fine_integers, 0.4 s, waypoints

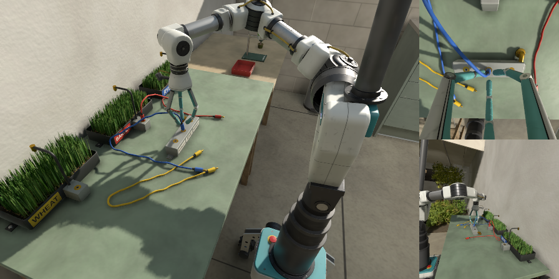R 542 -101 90, 0 0 -100, -48 -88 0, 22, tips 0 -18 200, 15 9 200, -15 9 200. Base. Camera 175 612 666, 26 -72 -65, -94 -35 2
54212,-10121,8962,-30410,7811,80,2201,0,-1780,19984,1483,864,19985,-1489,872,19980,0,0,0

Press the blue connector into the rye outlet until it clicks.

54726,-9780,8755,-30414,7806,85,91,0,-367,19649,267,181,19583,-264,179,19578,2,1,0
